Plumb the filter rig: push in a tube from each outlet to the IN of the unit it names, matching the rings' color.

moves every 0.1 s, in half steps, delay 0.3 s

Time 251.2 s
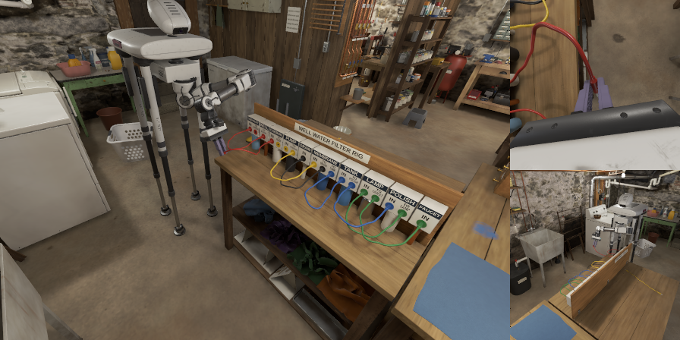C536 R474647486534589470434500425011e495590584

R518496613528566510500e493530588
R519502619528566506500e485518583
R521504623530566504500
R525508624530566500500
R534520614530568496500e478508563
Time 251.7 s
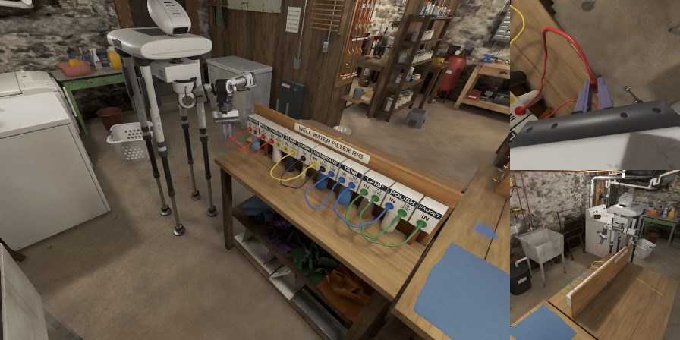C536 R476639508506597477403499474011e496598608

R540534604530568494500e471484558
R549552591529568490500e467468550
R558564579527566487500e473482545
R564572568523562485500
R565572560519556485500
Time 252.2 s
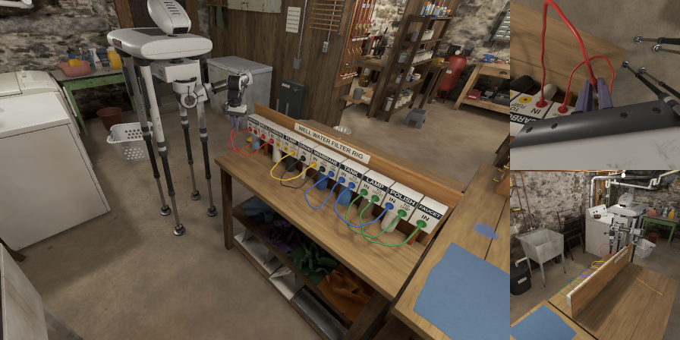C536 R484643537500600501405500531011e490600626

R557554549513538489500
R544532539506520494500
R527514522
R510504509500502498500
R502500500
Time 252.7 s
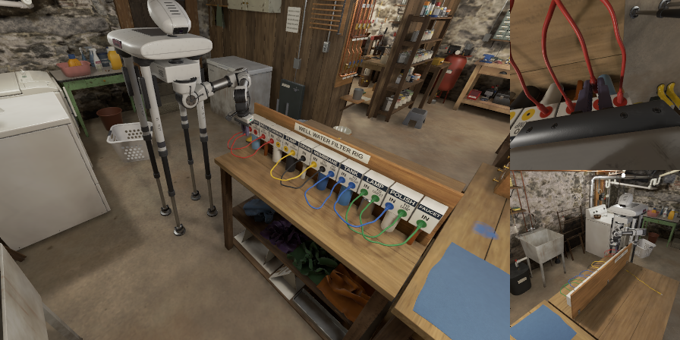C536 R497658553514598515430499571011e485602635

hold
hold
hold
R508500506500500498500
R515500511502500496500
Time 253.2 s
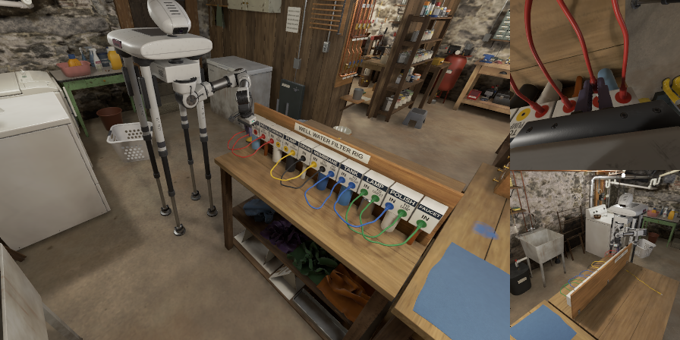C536 R502660557517597516433500575011e484602638

R517500515
R515500513
R515500513
R513500511
R512500509500500498500
R508500506502500498500
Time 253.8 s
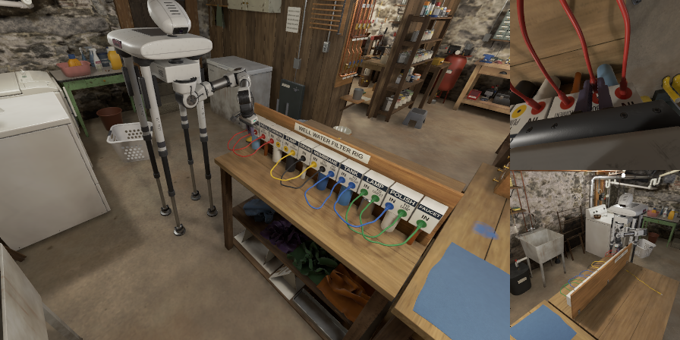C536 R505660559519597517433500575011e483602639

hold
hold
hold
R508500506
R511500511
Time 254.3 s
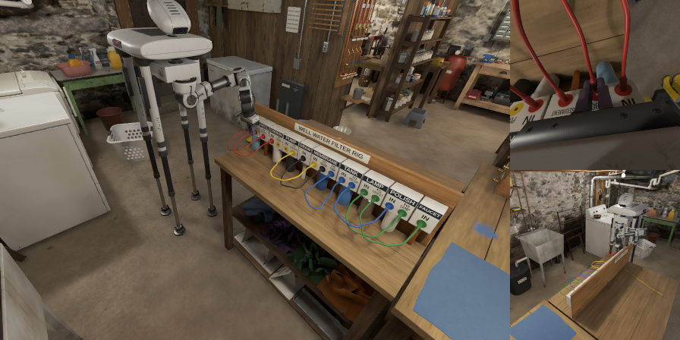C536 R506660560519597517434500575011e482602640

R515500513502500496500
R517502515
R519502519
R523502521504498494500
R525502523
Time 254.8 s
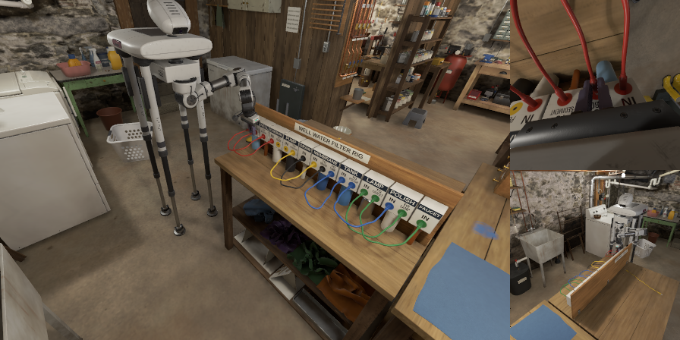C536 R507660561519597517434500575011e482602641

R525502523
hold
hold
R517502515
R512500509504498496500
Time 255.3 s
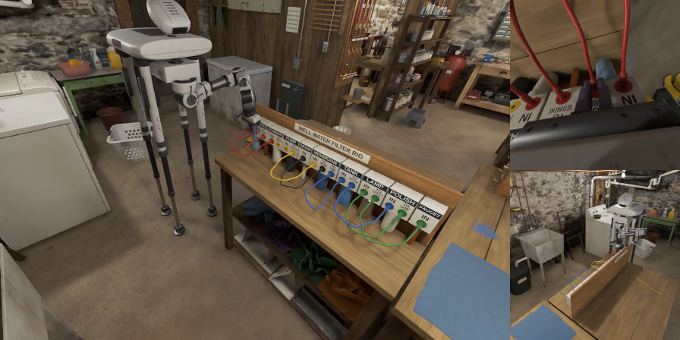C536 R508660562519597516434500575011e481602642

R504500502502498498500
R496500496500498500500
R496500496
R496500496
hold
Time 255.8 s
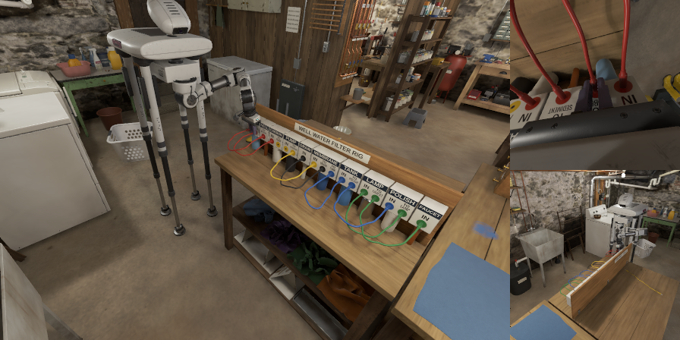C536 R508660562519597516434500575011e481602642

hold
R498500498498500502513
R500500500
hold
hold
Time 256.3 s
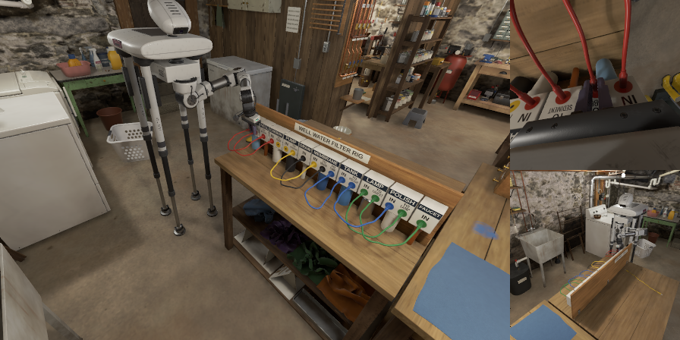C536 R508660562519597517433500575011e482602641

hold
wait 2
R494470494500496500500
R489436489500490500523
R487406489502474500500
R488394493502458500500
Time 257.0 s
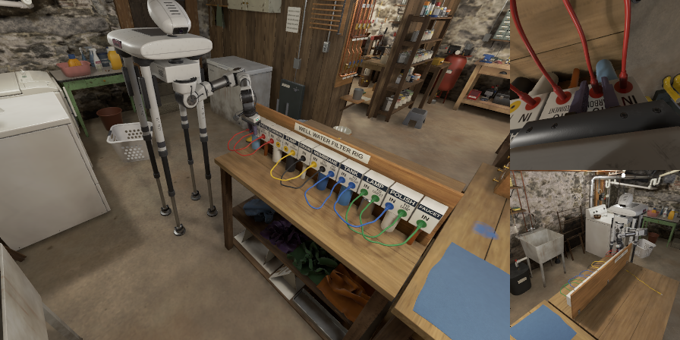C536 R508660562518597516434500575024e481603642

R494388498502442500500
R502388502500430500500e494442470
R520398507502422500500e500458470
R541414512502420500500e508474466
R569442516502420500500e514488467
